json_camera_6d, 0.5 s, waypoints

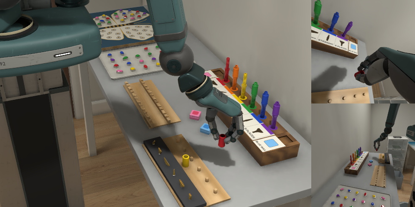R 162 78 1051, 1 84 54, 98 9 -16, 9, tips 15 35 124, 22 58 126, 4 59 125. Base. Camera 747, -1 -84 -55
{"arm": {"position": [0.162, 0.078, 1.051], "rotation": [0.188, -0.537, 0.823, 0.982, 0.094, -0.163], "gripper": 0.009, "thumb": [0.015, 0.035, 0.124], "index": [0.022, 0.058, 0.126], "middle": [0.004, 0.059, 0.125]}, "base": [0.000, 0.000, 0.000]}

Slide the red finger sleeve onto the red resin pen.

{"arm": {"position": [0.268, 0.018, 1.056], "rotation": [0.099, -0.545, 0.833, 0.995, 0.033, -0.097], "gripper": 0.000, "thumb": [0.016, 0.046, 0.121], "index": [0.021, 0.051, 0.123], "middle": [0.004, 0.055, 0.123]}, "base": [0.000, 0.000, 0.000]}
